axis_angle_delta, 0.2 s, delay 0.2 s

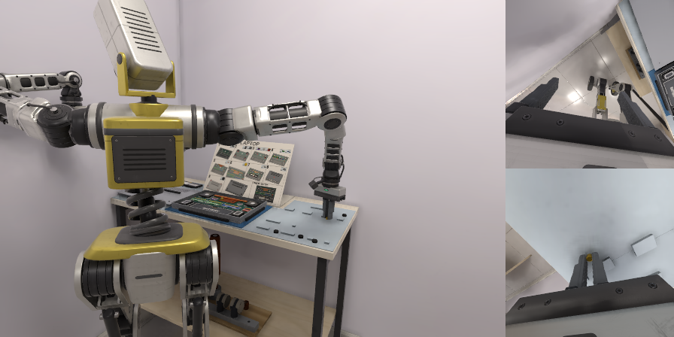R 153 -631 22, 0 0 -100, 88 47 0, 11. L 371 290 294, 0 0 -100, 0 -100 0, 110. Base. Camera -828 -76 427, 95 -24 -20, -24 -97 3

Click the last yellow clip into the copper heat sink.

right position: 2.4 3.4 5.7; rotation: 0.58 -0.72 -0.39 0.1; gripper: 0.7
left position: 0.0 0.0 0.0
base: 0.0 0.0 0.0
